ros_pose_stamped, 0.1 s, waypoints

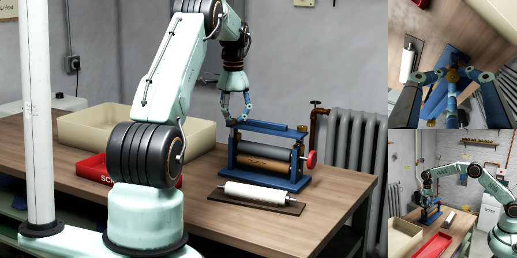R 626 61 181, 0 0 -100, 99 -10 0, 23, tips 0 -19 147, 17 10 146, -17 10 146. Base. Camera -835 -469 638, 87 39 -30, 41 -91 0
pose: {position: {x: 0.6255, y: 0.0606, z: 0.1805}, orientation: {x: -0.742, y: -0.670, z: 0.003, w: 0.000}}
gripper: {position: 0.0233}
thumb: {thumb_x: 0.0000, thumb_y: -0.0193, thumb_z: 0.1468}
index: {index_x: 0.0172, index_y: 0.0102, index_z: 0.1461}
middle: {middle_x: -0.0172, middle_y: 0.0096, middle_z: 0.1461}
base: {forward: 0.0000, left: 0.0000, turn_left: 0.000}

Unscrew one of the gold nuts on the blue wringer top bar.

pose: {position: {x: 0.6264, y: 0.0612, z: 0.1813}, orientation: {x: -0.476, y: -0.880, z: 0.003, w: 0.002}}
gripper: {position: 0.0088}
thumb: {thumb_x: 0.0000, thumb_y: -0.0051, thumb_z: 0.1402}
index: {index_x: 0.0021, index_y: 0.0014, index_z: 0.1381}
middle: {middle_x: -0.0021, middle_y: 0.0012, middle_z: 0.1382}
base: {forward: 0.0001, left: -0.0004, turn_left: 0.000}
